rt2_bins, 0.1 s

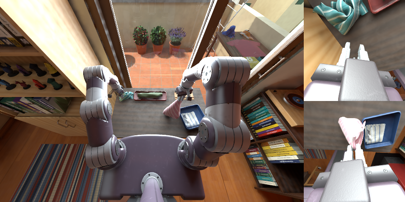R 420 -205 284, -1 0 -100, 24 -97 0, 11. L 546 282 140, 9 1 -100, -64 -77 -6, 26. Base. Head 0 57. Camera 13 0 894, 54 0 -84, 0 -100 0

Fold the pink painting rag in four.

0 128 128 128 128 128 128 234 128 128 128 128 128 128 185 128 128 128 128 128
